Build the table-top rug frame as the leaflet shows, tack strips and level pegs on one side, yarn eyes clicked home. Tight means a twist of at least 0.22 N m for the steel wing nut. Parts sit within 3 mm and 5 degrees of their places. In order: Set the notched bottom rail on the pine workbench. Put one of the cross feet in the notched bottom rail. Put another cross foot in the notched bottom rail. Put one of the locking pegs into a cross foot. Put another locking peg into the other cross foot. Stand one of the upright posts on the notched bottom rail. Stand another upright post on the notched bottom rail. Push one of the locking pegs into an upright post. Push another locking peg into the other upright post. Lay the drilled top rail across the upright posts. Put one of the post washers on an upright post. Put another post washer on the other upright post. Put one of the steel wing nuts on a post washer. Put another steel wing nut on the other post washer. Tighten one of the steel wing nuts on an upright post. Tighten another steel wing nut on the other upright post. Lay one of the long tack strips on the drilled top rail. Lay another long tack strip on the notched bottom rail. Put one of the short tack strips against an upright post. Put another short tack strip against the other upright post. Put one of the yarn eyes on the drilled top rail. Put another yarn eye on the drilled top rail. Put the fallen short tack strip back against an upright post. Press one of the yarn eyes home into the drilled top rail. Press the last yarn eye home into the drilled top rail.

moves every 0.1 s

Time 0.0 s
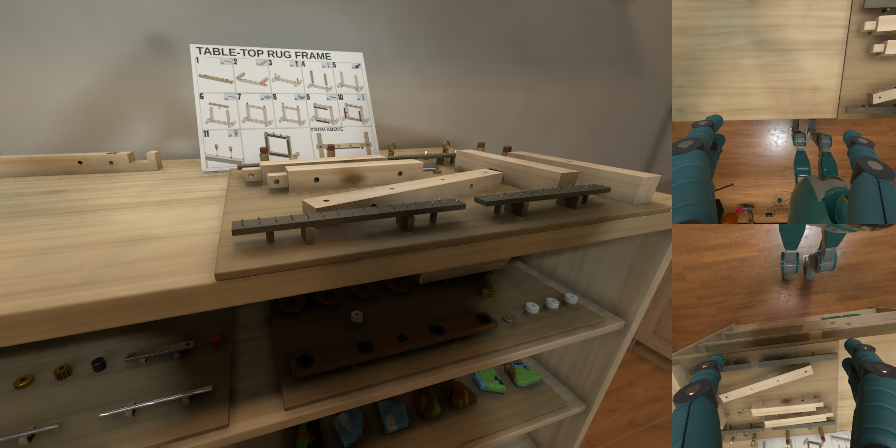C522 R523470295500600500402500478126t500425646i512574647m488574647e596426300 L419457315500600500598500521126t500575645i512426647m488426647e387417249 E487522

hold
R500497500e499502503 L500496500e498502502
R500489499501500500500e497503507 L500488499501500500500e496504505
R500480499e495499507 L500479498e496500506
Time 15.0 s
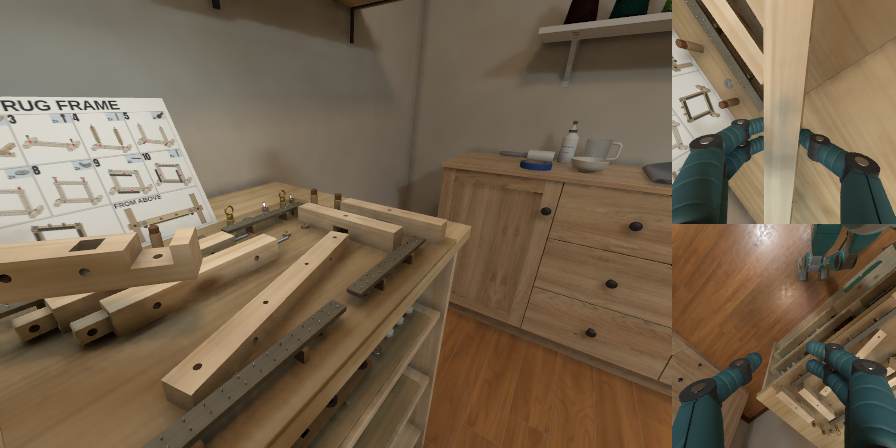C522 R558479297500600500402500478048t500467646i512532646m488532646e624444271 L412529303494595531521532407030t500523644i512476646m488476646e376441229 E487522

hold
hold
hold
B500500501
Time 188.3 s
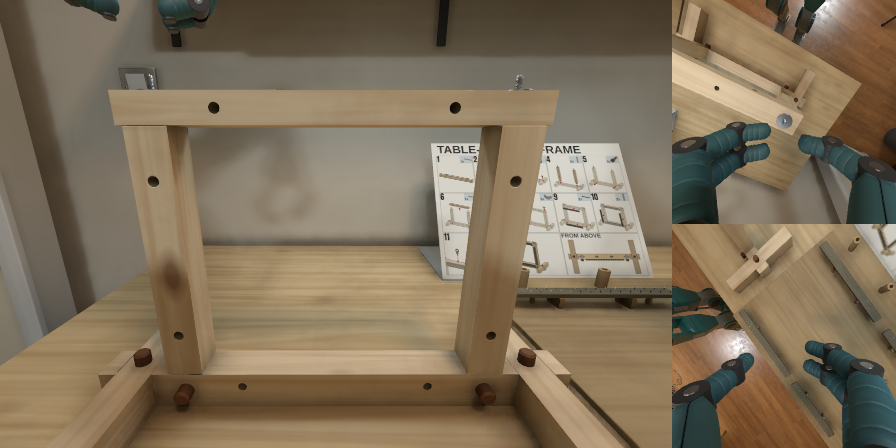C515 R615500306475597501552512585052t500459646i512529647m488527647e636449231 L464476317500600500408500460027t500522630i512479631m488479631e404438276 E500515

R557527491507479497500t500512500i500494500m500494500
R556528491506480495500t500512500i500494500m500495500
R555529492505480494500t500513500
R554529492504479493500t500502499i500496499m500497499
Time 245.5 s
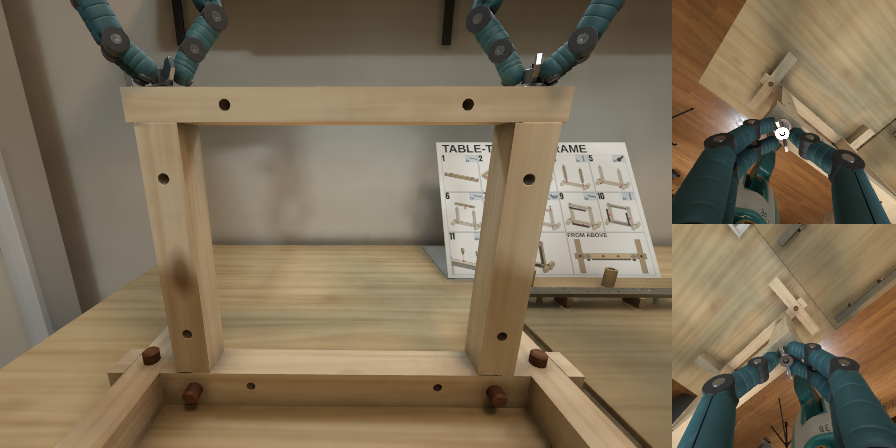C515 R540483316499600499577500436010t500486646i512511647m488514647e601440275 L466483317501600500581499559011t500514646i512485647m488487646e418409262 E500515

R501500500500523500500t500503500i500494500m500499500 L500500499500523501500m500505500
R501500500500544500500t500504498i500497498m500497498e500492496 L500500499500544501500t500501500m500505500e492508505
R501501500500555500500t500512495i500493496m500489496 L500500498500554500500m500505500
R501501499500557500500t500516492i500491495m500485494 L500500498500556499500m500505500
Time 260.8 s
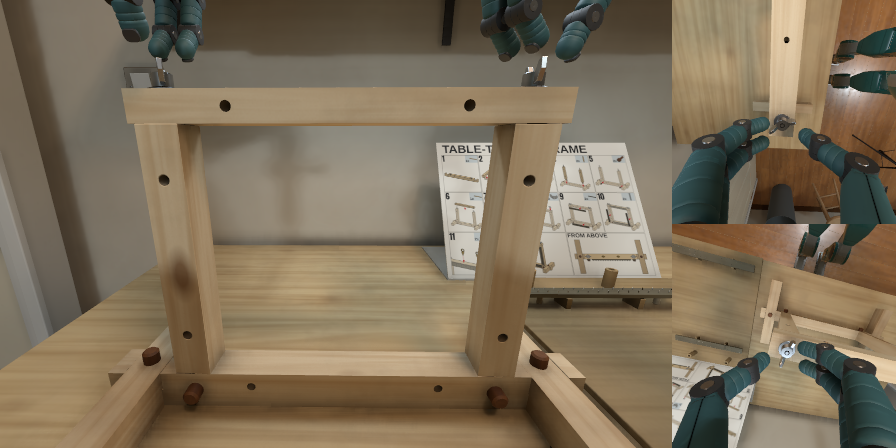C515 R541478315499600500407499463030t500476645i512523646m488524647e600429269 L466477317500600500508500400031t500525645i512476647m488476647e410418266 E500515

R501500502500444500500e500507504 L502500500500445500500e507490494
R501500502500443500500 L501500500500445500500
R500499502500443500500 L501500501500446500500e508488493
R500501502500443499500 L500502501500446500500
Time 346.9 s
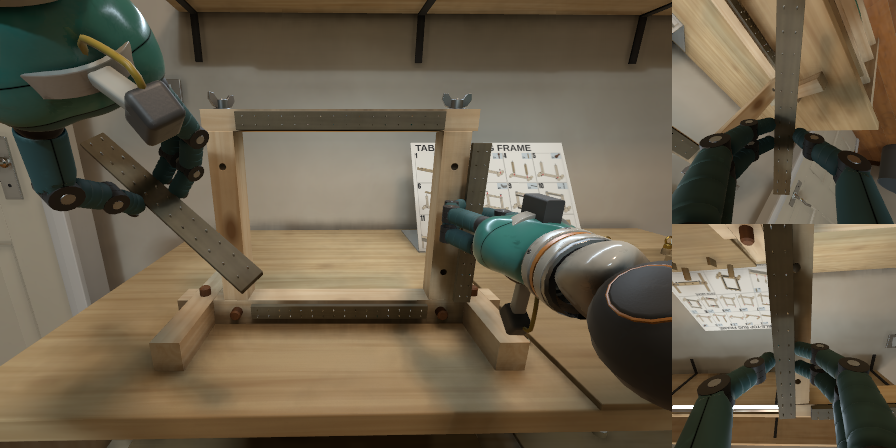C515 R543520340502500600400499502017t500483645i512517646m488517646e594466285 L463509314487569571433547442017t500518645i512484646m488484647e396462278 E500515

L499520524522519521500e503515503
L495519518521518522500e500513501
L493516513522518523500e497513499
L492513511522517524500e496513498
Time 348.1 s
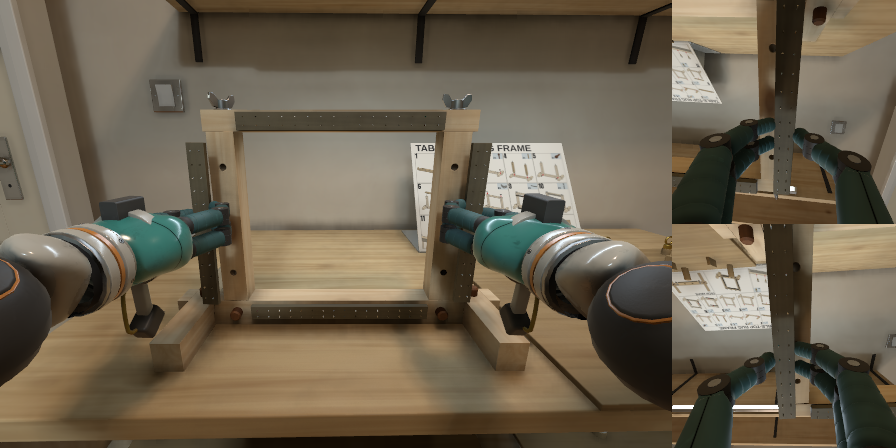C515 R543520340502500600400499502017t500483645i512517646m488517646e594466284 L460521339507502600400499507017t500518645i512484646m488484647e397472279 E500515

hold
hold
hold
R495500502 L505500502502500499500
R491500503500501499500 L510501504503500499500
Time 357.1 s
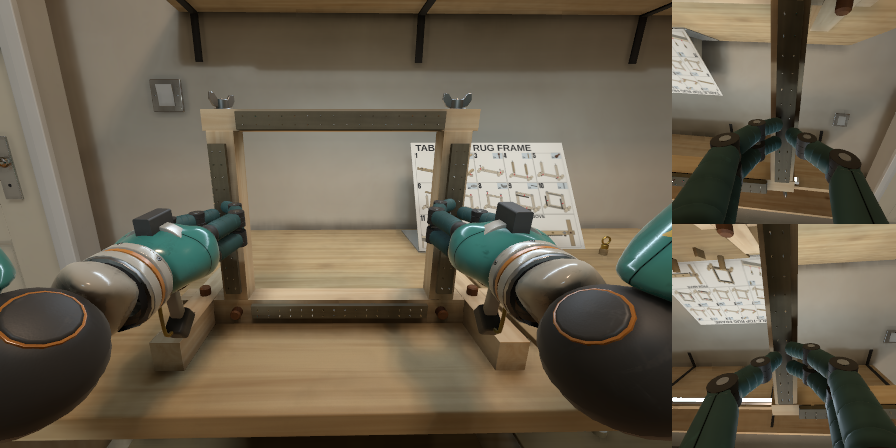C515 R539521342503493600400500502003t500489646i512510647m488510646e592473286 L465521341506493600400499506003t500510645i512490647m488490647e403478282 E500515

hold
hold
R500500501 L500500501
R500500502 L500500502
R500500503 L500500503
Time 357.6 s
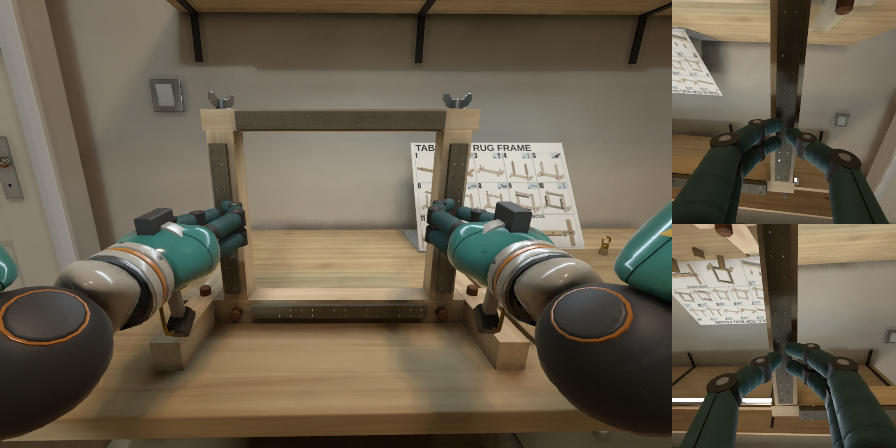C515 R539521342502493600400500502003t500489646i512510647m488510646e591473286 L465521342506493600400499506003t500510645i512490647m488490647e403478282 E500515

R500500503 L500500503
R500500503 L500500503
L500500502
R500500502 L500500502
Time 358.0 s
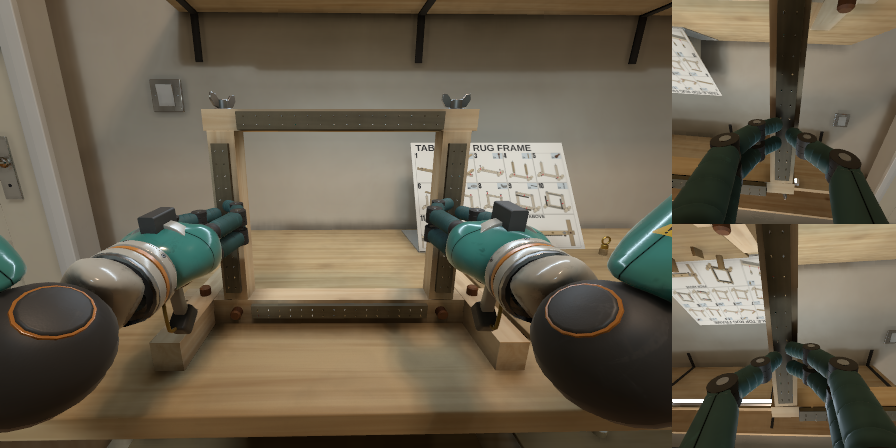C515 R539521343502493600400500502003t500489646i512510647m488510646e591473286 L465521343506493600400499506003t500510645i512490647m488490647e403478282 E500515

R501500502
hold
R500500501
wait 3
R500500500
hold
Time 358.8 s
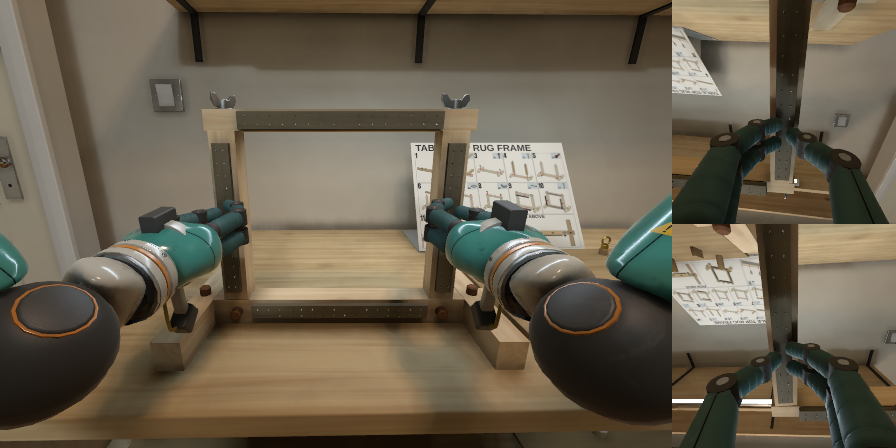C515 R539521343502493600400500502003t500489646i512510646m488510646e591473286 L465521343506493600400499506003t500510645i512490647m488490647e403477282 E500515

R500500499 L500500499
R500500498 L500500498
R500500497 L500500497
R500500496 L500500495
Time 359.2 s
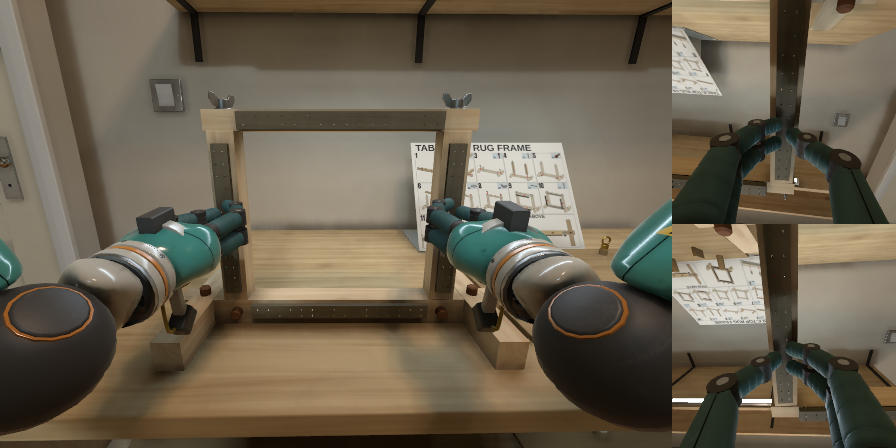C515 R539521342502493600400500502003t500489646i512510647m488510646e592473286 L465521342506493600400499506003t500510645i512490647m488490647e403478282 E500515

R500500494 L500500494
L499500496
hold
hold
hold
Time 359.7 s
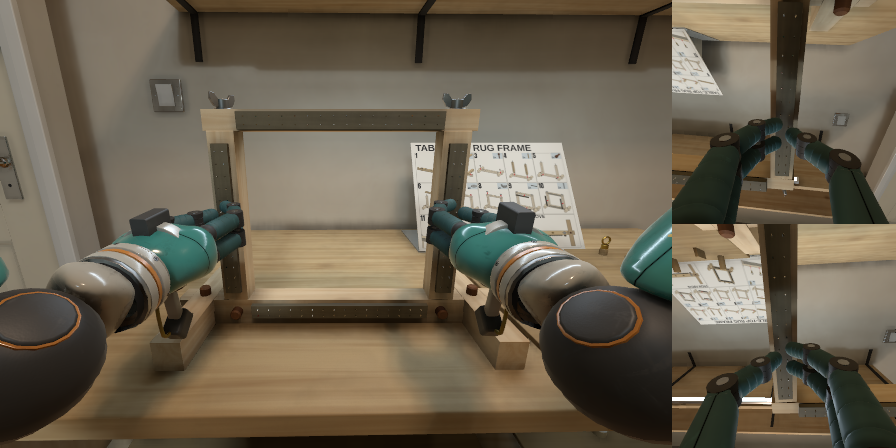C515 R539521341502493600400500502003t500489646i512510647m488510646e592473286 L464521341506493600400499506003t500510645i512490647m488490647e402478282 E500515

Le497504497
L501501499e488516491
Le482526485
Le482530483
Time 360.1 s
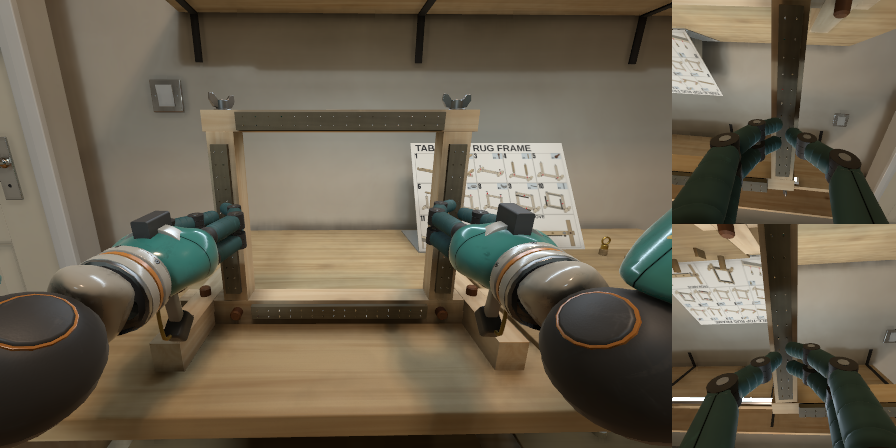C515 R539521341502493600400500502003t500489646i512510647m488510646e592474286 L465522340506493600400499506003t500510645i512490647m488490647e398484278 E500515

Le484528482
L501500500500501500500e486530481
Le488530479
Le491531479
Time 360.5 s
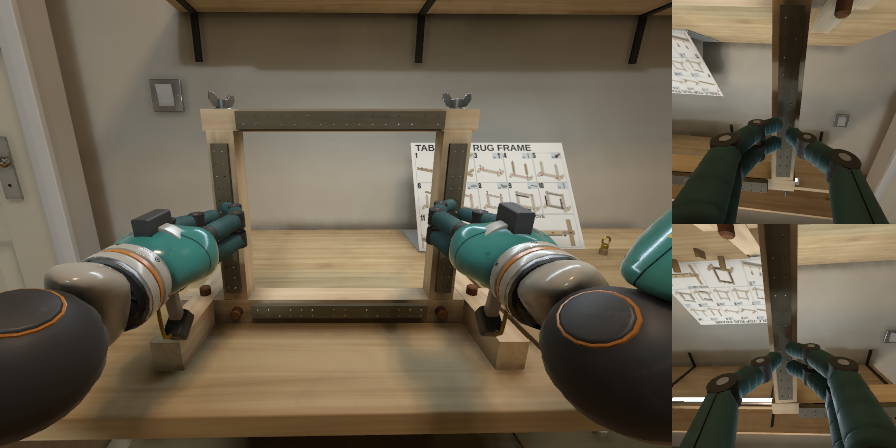C515 R539521341502493600400500502003t500489646i512510647m488510646e592473286 L465521341506493600400500506003t500510645i512490647m488490647e392497270 E500515

Le494531479
Le496533478
L501500500e499532477
Le501532476
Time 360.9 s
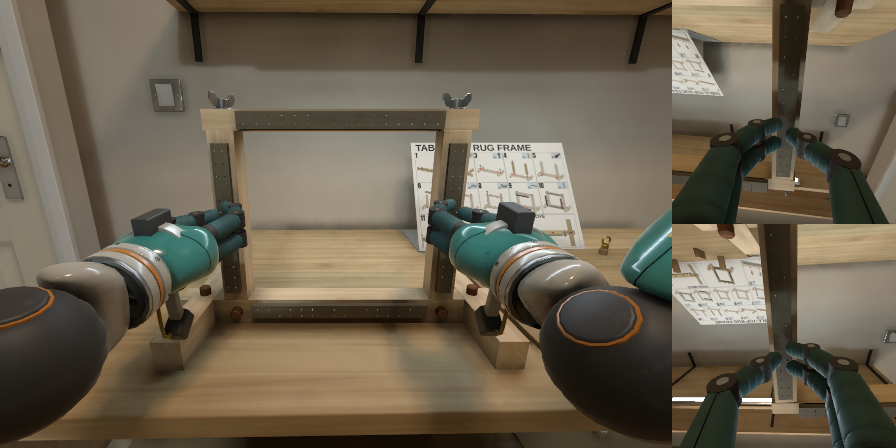C515 R539521341502493600400500502003t500489646i512510647m488510646e592473286 L465521341506493600400500506003t500510645i512490647m488490647e390511260 E500515

Le504532475
Le507533475
L501500500e510532474
Le513532474
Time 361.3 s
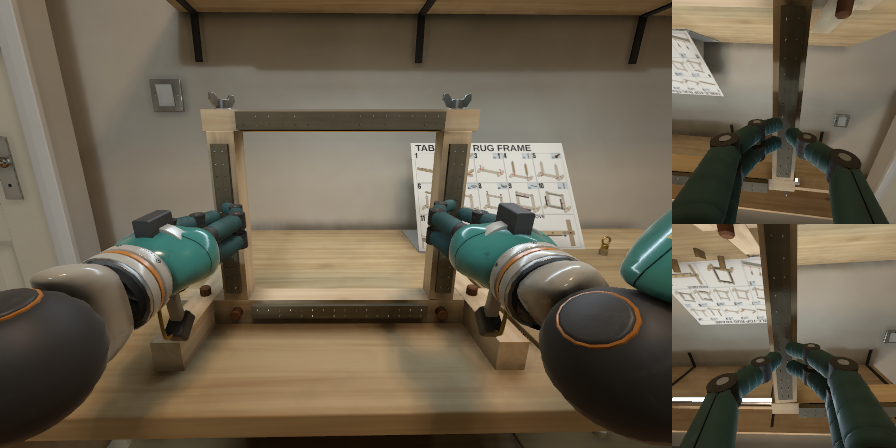C515 R539521341502493600400500502003t500489646i512510647m488510646e592473286 L465521341506493600400500506003t500510645i512490647m488490647e393525250 E500515

Le516531473
Le519531473
L501499499e522529473
Le526527474
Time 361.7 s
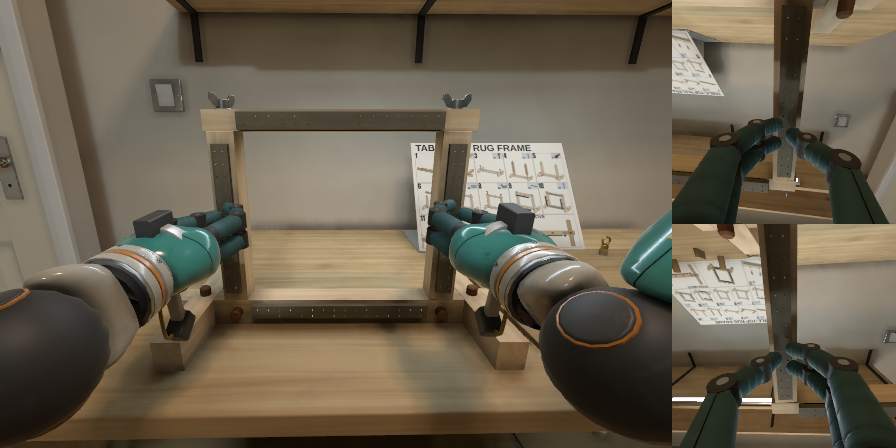C515 R539521341502493600400500502003t500489646i512510647m488510646e592473286 L464521341506493600400500506003t500510645i512490647m488490647e402538238 E500515

Le529525475
Le531523476
L501501500500501500500e533520477
L501500500e534517479
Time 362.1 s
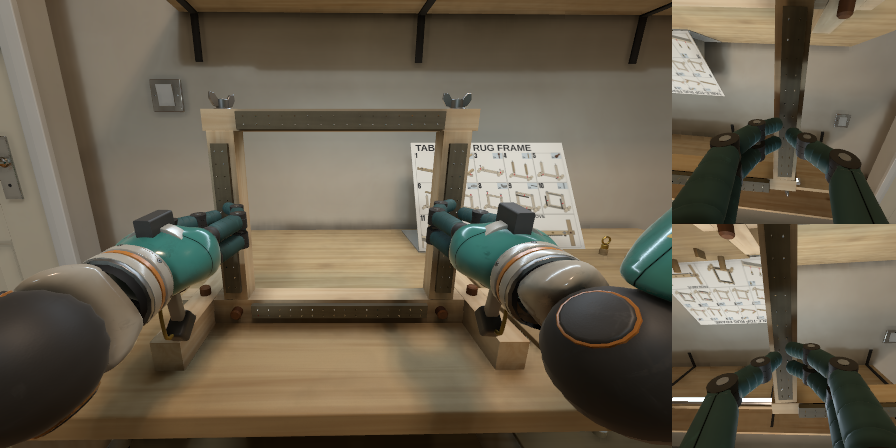C515 R539521341502493600400500502003t500489646i512510647m488510646e592473286 L465521341507493600400499507003t500510645i512490647m488490647e415548228 E500515

Le535514481
Rt500499500i500501500m500501500 Lt500501500e535511483
R500500495t500491500i500509500m500509500 L500499495t500509500i500491500m500491500e526507484
R500501488t500489500i500511500m500511500 L499500487t500512500i500489500m500489500
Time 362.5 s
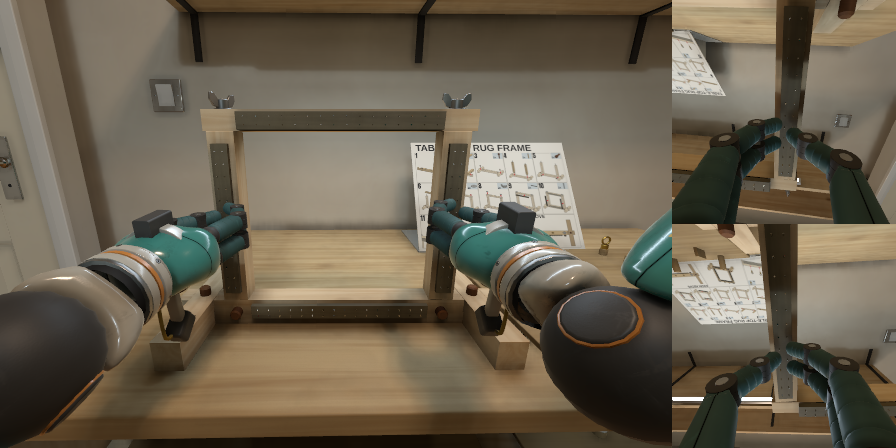C515 R539521340502493600400500502008t500487646i512512647m488512646e592473285 L464521340507493600400499507007t500512646i512489647m488489647e428553220 E500515

R504500482e512509494 L497498482502504505500
R513498478e526513487 L494495483505511512500
R527494483e535503481 L492491491508518518500
R541492493e540488477 L491489500510522522500
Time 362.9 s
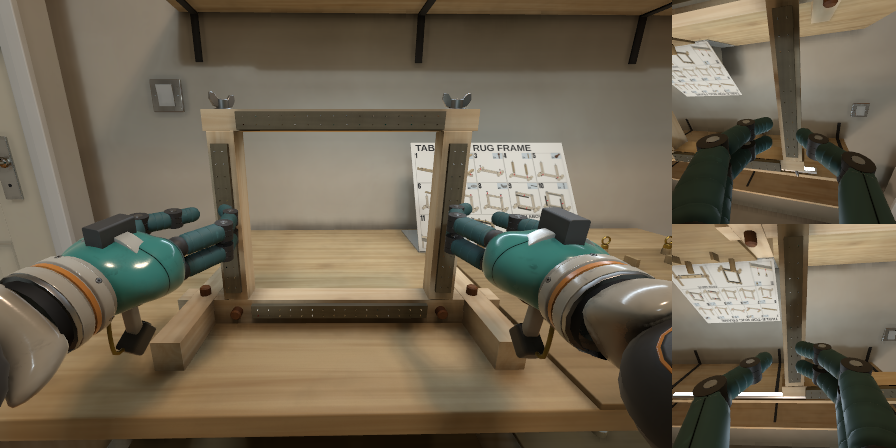C515 R543520333502493600400500502025t500478646i512520647m488520646e601476281 L463520334518489598402487517025t500522646i512480647m488480647e410548217 E500515

R550490500e541478472 L490487506512524524500
R552491501e539476469 L489489507511524525500
R546490500500500501500e532478470 L490486507511523524500
R538494500 L489487508511523524500
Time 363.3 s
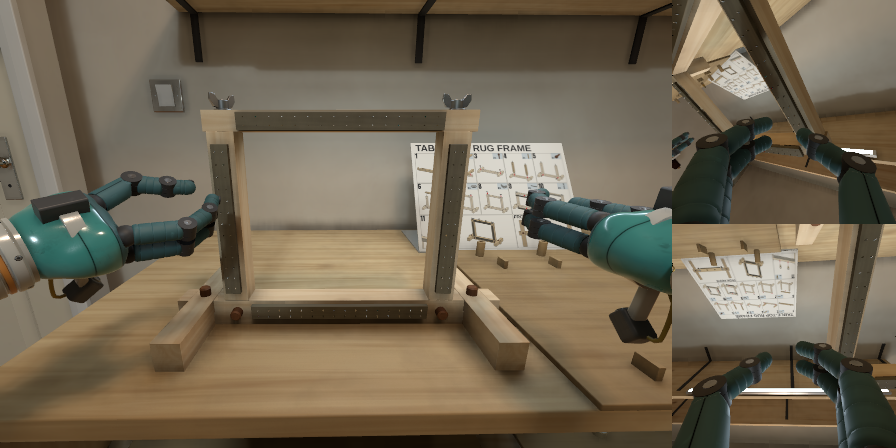C515 R566516332502493600400499502026t500478646i512521647m488521646e618467268 L459513336559488580429445545026t500522645i512479647m488479647e381525228 E500515

R524496500 L490486508511524524500
R510498500 L490485508511524525500
L490486508511523525500
L491485508511523524500
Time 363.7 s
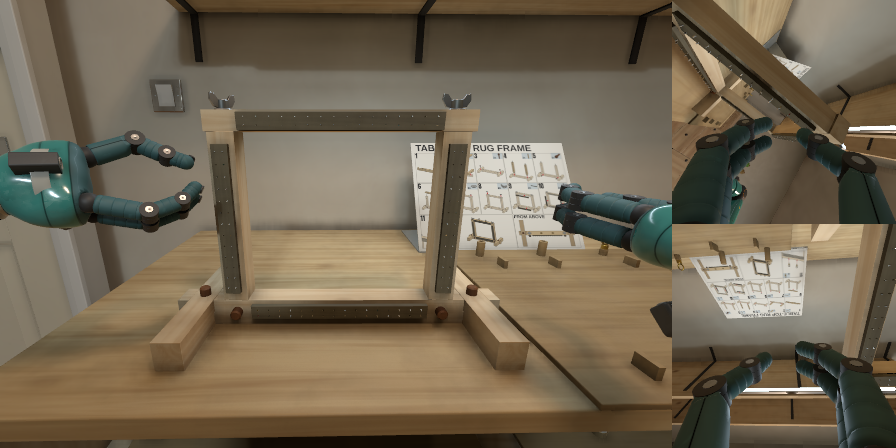C515 R572514332502493600400499502026t500478646i512521647m488521646e622465263 L456507338585504553473418550026t500522645i512479647m488479647e372502241 E500515

L492485507511524524500
L492485507511524525500
L492485507511523525500
L493485507511523525500
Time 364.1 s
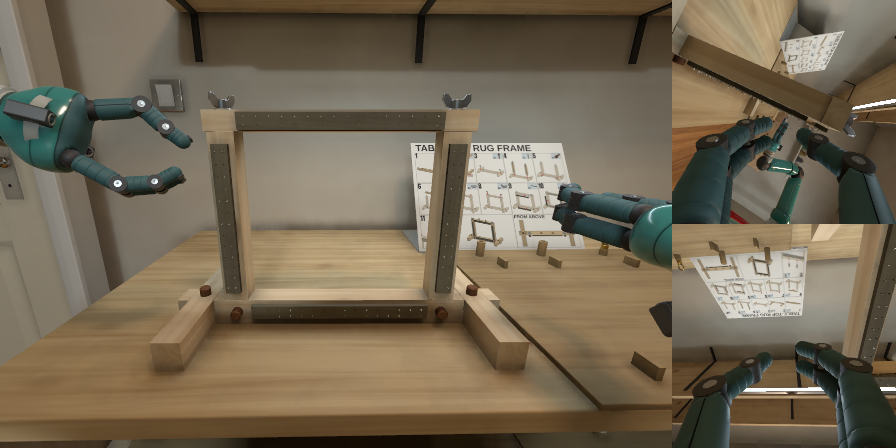C515 R572514332503493600400499503026t500478646i512521647m488521646e622465263 L453502341592527527515409539026t500522645i512479647m488479647e376487256 E500515

L494485507510524525500
L495484507510524525500
L495484506511524525500
L495485506511523525500
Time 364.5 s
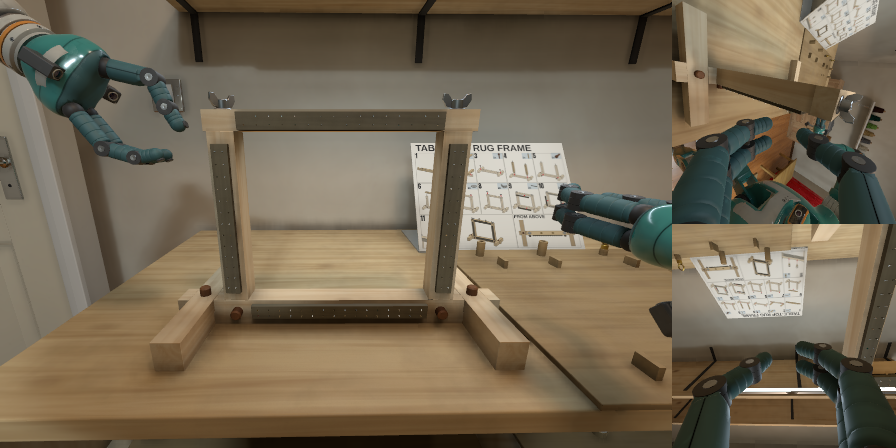C515 R572514332503493600400499503026t500478646i512521647m488521646e622465263 L449496343579561500561421506026t500522645i512479647m488479647e387474271 E500515

L495485506511523524500
L495485506511524524500
L495486506511523525500
L496486505511523525500
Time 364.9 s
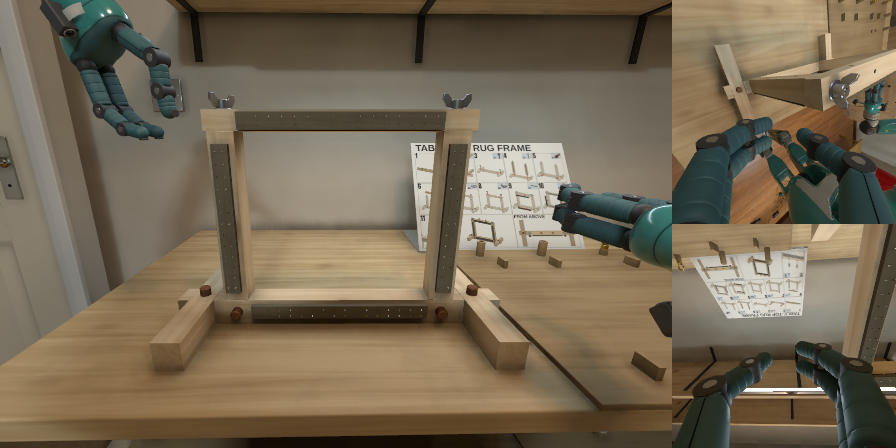C515 R572514332503493600400499503026t500478646i512521647m488521646e622465263 L446490346550586490581450469026t500522645i512479647m488479647e402460281 E500515

L496486505511523525500
L496486505512524525500
L496486505512523524500e515475501
L495487504511523524500
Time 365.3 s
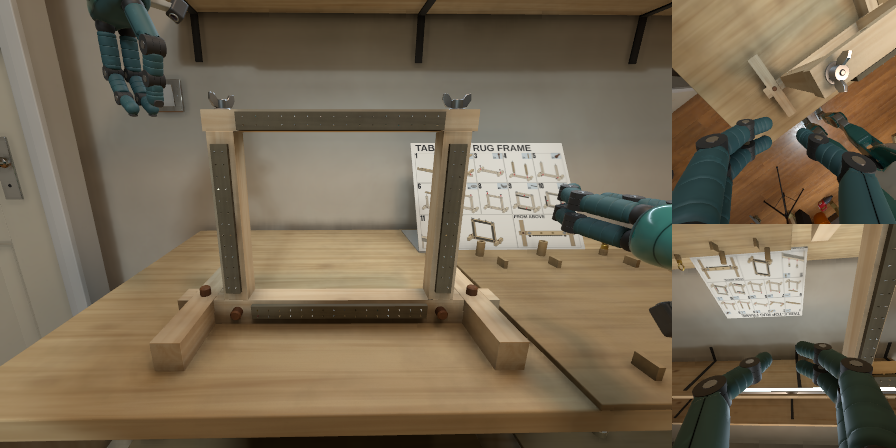C515 R572514332503493600400499503026t500478646i512521647m488521646e622465263 L443485348512599496576488436026t500522645i512479647m488479647e412449284 E500515

L495487504511523525500
L496488504511524525500e502482495
L495488504511524524500e498480493
L494489503511523524500e494484491
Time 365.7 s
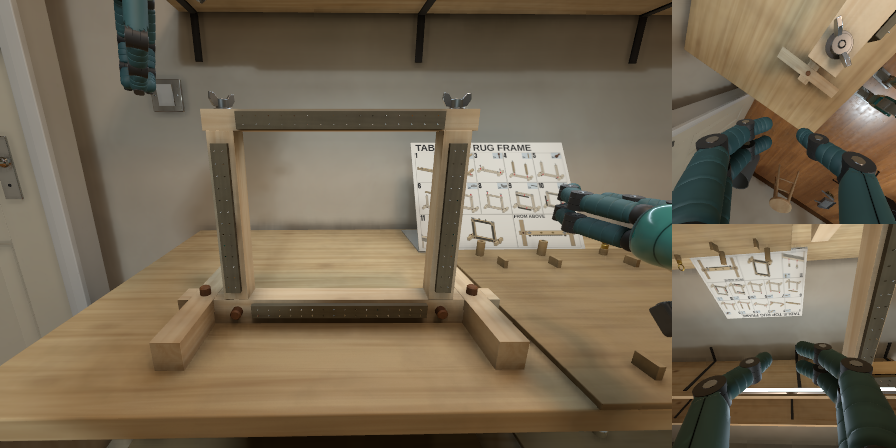C515 R572514332503493600400499502026t500478646i512521647m488521646e622465263 L440479351476596515545524414026t500522645i512479647m488479647e413441282 E500515

L494488503512523524500
L494489504511523524500
L494490504511523524500
L494489503511523524500
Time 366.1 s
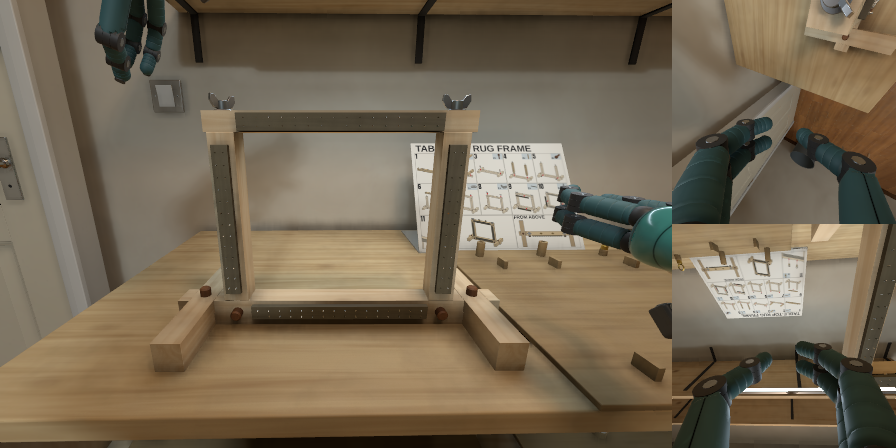C515 R572515332503493600400499502026t500478646i512521647m488521646e622465263 L437474353456581539506546412026t500522645i512479647m488479647e408437278 E500515

L494491503510521522500
L495493502508516517500
L497496501505510511500
L499498501
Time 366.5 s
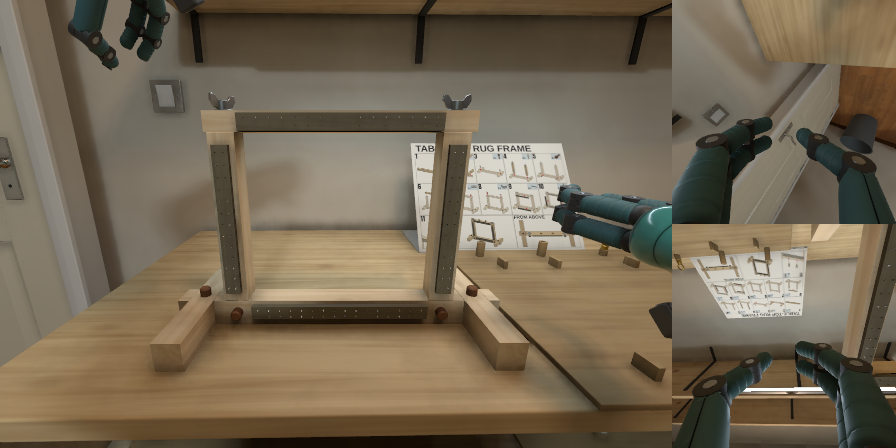C515 R572515332503493600400499502026t500478646i512521647m488521646e622465263 L435470354449559563467554423026t500522645i512479647m488479647e403435274 E500515

L500500501500501501500
L500500500
hold
hold
L500500500500500499500
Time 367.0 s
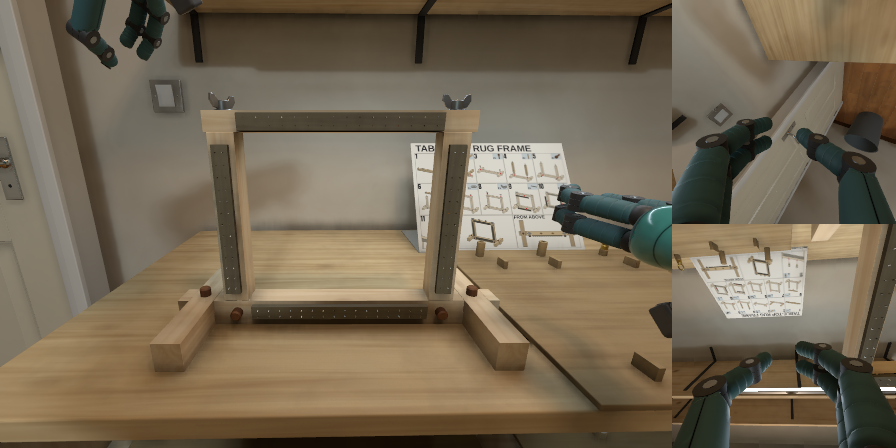C515 R572515332503493600400499502026t500478646i512521647m488521646e622465263 L435470354449557565464554424026t500522645i512479647m488479647e403435274 E500515

L501502501500500498500
L503504501500500495500
L506507501500500492500
L509510501500499488500
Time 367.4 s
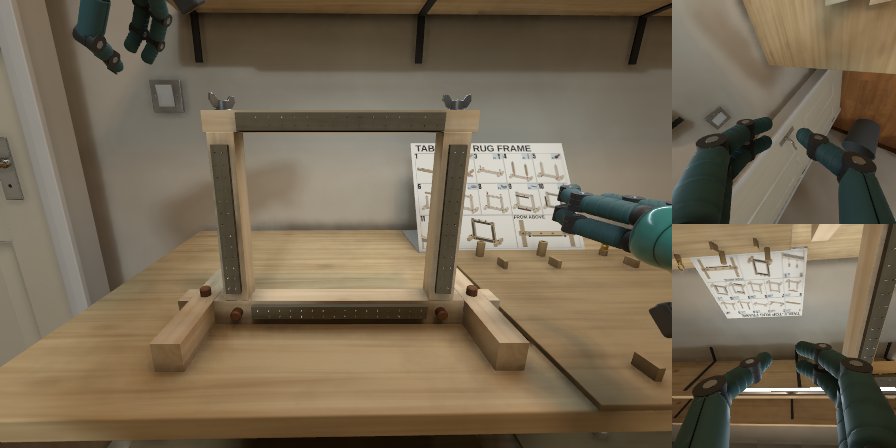C515 R572515332503493600400499502026t500478646i512521647m488521646e622465263 L436472355454561565468557424026t500522645i512479647m488479647e402436274 E500515

L512511502500499485500
L514513502500498482500
L516513501500498478500
L519513501500497475500
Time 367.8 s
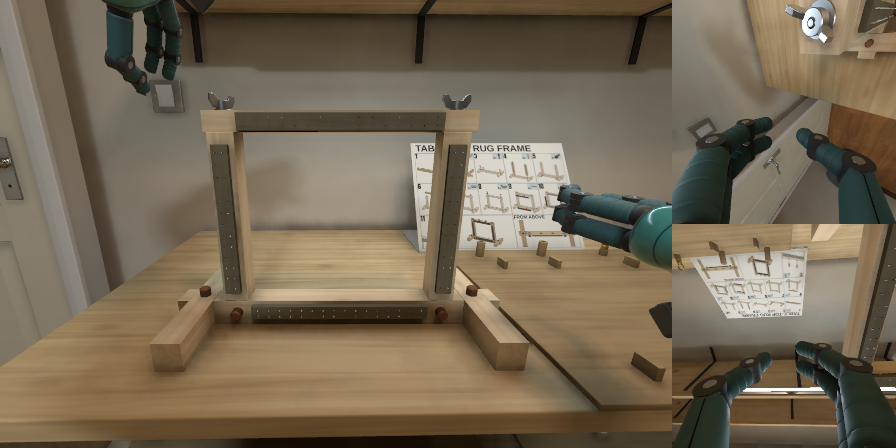C515 R572515332503493600400499502026t500478646i512521647m488521646e622465263 L443477355470571563487563423026t500522645i512479647m488479647e400440274 E500515

L522511501499496472500e491516501
L524510500498494469500e490519501
L524506500497493465500
L525499500497491462500
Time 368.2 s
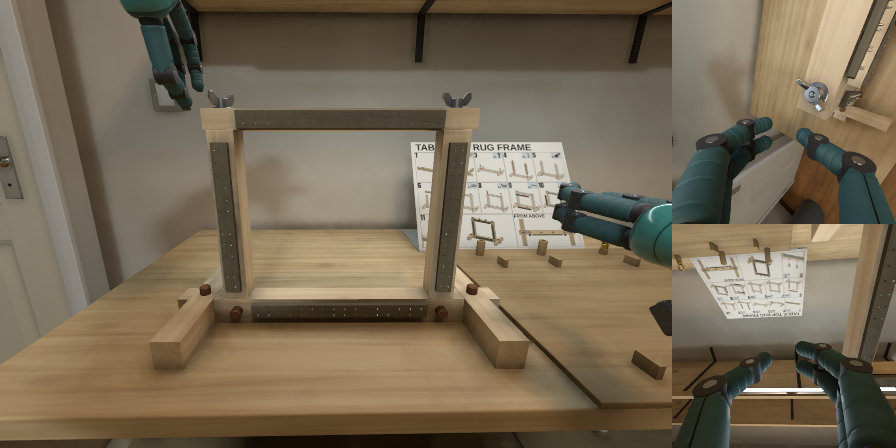C516 R572514332503493600400499502026t500478646i512521647m488521646e622464263 L454481355501580560523558422026t500522645i512479647m488479647e395447274 E500515

R500500500 L525494500496489460500
L523488500494488457500e486522495
L521478501493488454500e486524494
L514472502491486452500e485523492
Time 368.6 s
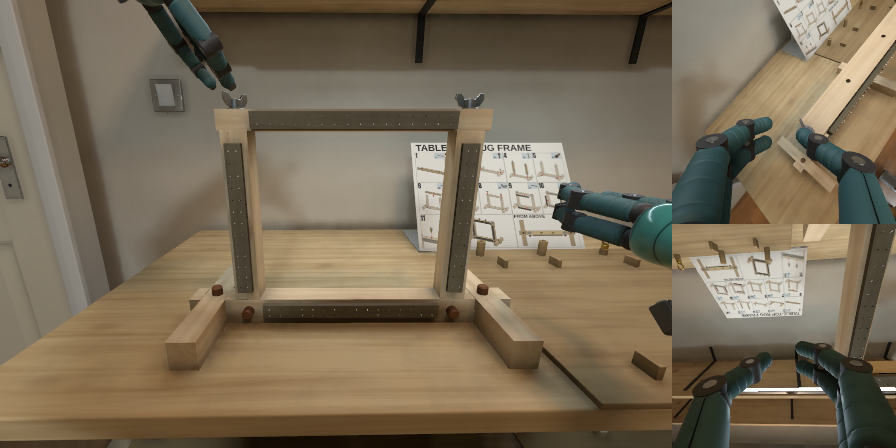C515 R572514332503493600400499502026t500478646i512521647m488521646e622464263 L463477355535574557560529425026t500522645i512479647m488479647e390455272 E500515

L509463501488484448500e484521489
L506461499483485446500e485519489
L509464494478487448500e487512489
L516477489472491453500e491506492
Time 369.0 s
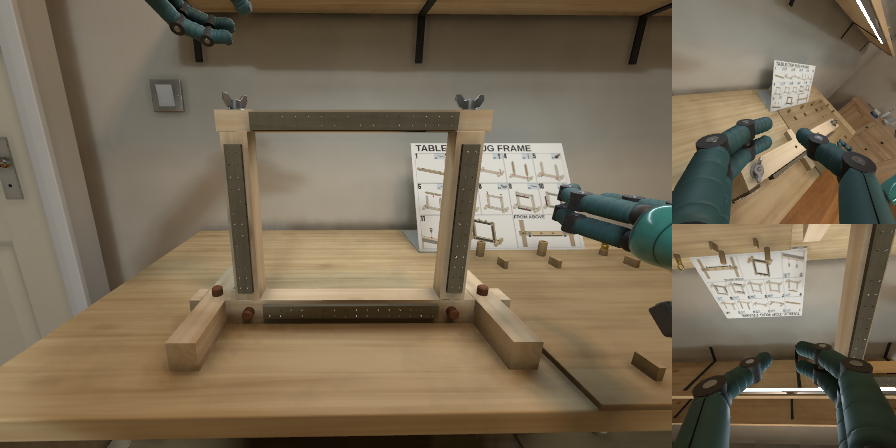C515 R572514332503493600400499502026t500478646i512521647m488521646e622465263 L469459355573540555568449447026t500522645i512479647m488479647e384463267 E500515

L522487486468494458500e495500495
L524495487464495461500e497496496
L522501489461495463500e498494497
L516504492458493465500e498493497
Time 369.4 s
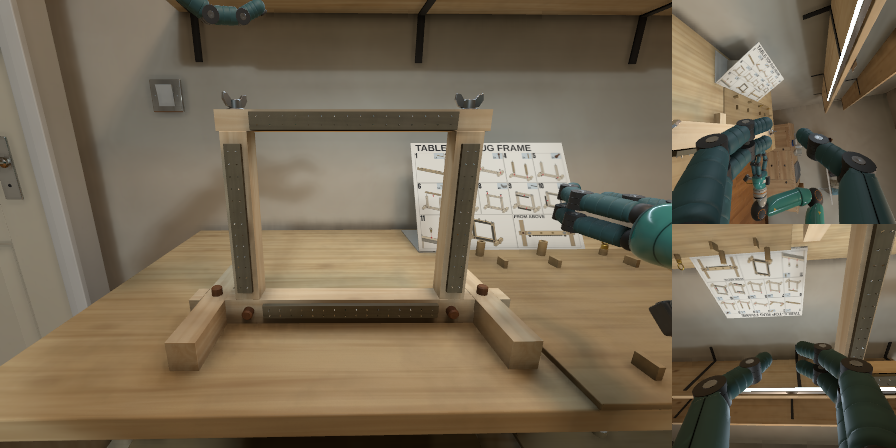C515 R572514332503493600400499502026t500478646i512521647m488521646e622464263 L479455349586519547525403494026t500522645i512479647m488479647e382461265 E500515

L510508497455491465500e498493497
L504509503454489465500e498492496
L499512509454486465500e499492497
L494510516455483464500e501492499
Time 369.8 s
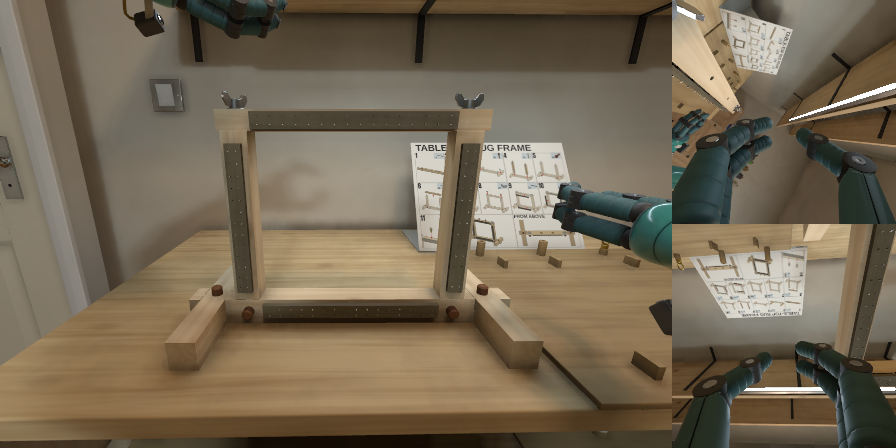C515 R572514332503493600400499502026t500478646i512521647m488521646e622464263 L482458349586508551478417551026t500522645i512479647m488479647e381458264 E500515

L491504524460479464500
L489489531471477467500
L489478532483477472500
L488469530492477477500
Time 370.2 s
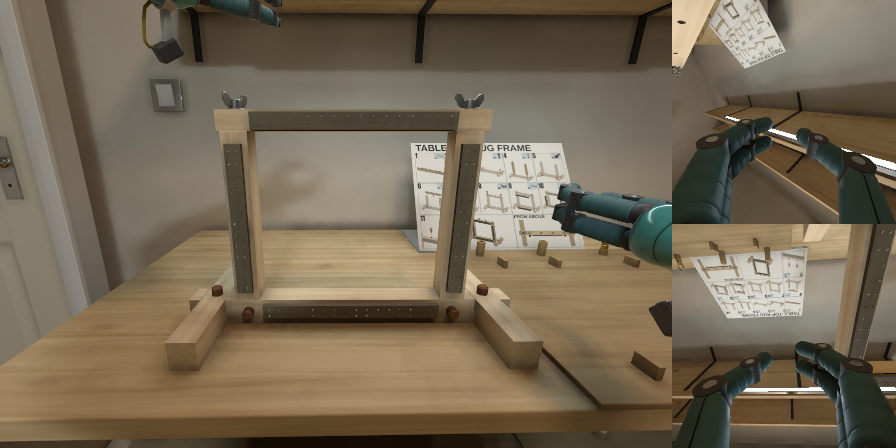C515 R572514332503493600400499502026t500478646i512521647m488521646e622465263 L477456361568500573429475566026t500522645i512479647m488479647e384455266 E500515

L487466526496477480500
L486468522497477482500
L484473517496478483500
L483477513496479483500
